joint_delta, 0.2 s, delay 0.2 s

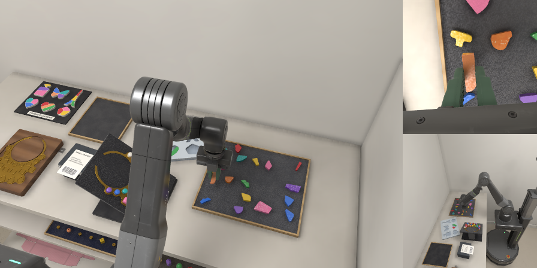R joints -1 45 89 0 46 -3, 554 -53 64, 0 0 -100, 7 -100 0, 14. Torso joints 509. Base. Camera -178 -249 1084, 65 21 -73, 29 -96 -2

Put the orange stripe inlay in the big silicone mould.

R443520455496526143495 B500500500
